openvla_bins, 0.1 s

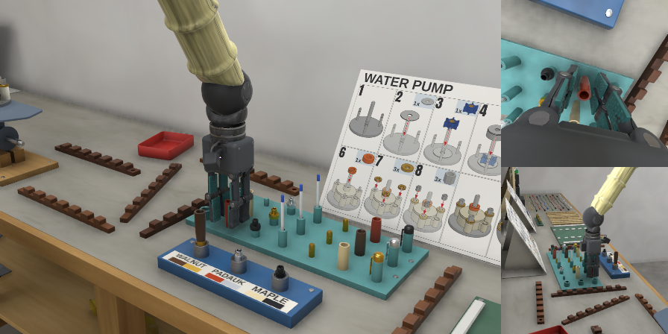R -39 83 1065, 1 93 37, -79 -22 57, 32. Base. Camera 509, 0 -93 -37

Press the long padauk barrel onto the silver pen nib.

128 128 128 128 128 128 0 128 128 128
